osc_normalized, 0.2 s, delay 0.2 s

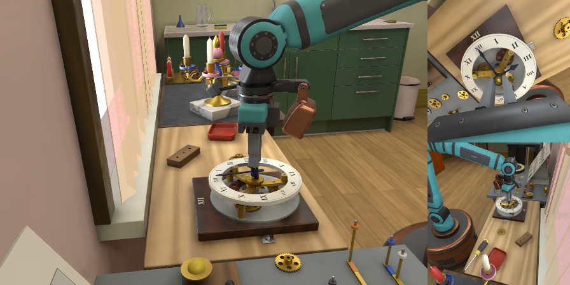R 638 263 110, -1 0 -100, 1 -100 0, 16. Camera 548 897 417, 24 -89 -39, -97 -25 -3

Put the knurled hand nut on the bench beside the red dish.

[0.065, -0.098, 0.062, -0.002, -0.012, -0.040, 0.99]
